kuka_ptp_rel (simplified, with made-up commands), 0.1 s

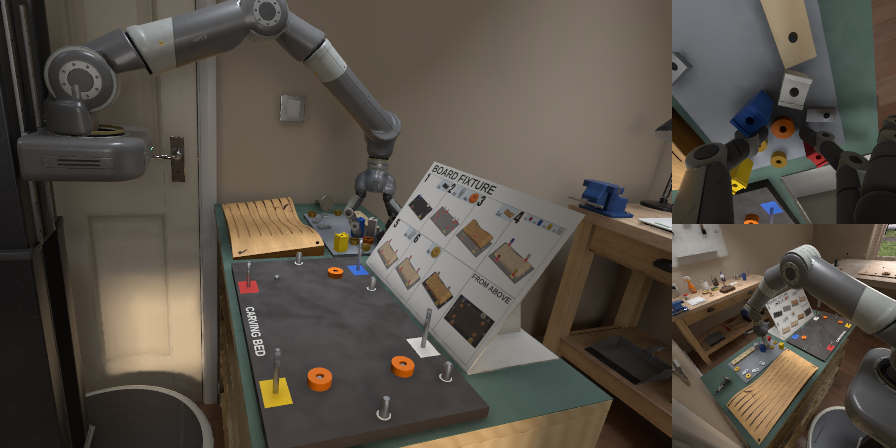R joints -4 59 -5 72 -16 60 11, 722 -8 41, -4 -8 -100, 90 -43 0, 41, tips 0 -34 176, 30 125 157, 0 31 178, -30 125 157. Torso joints 855. Base. Camera 257 -969 407, 34 89 -32, 94 -32 9

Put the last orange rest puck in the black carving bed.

PTP_REL {A1 -0.01, A2 0.37, A3 0.01, A4 -0.18, A5 0.07, A6 -0.20, A7 0.10}
GRIP(34.6)
SET_thumb({thumb_x 0.0, thumb_y 2.6, thumb_z 0.0})
SET_middle({middle_x 0.0, middle_y -2.0, middle_z 0.0})
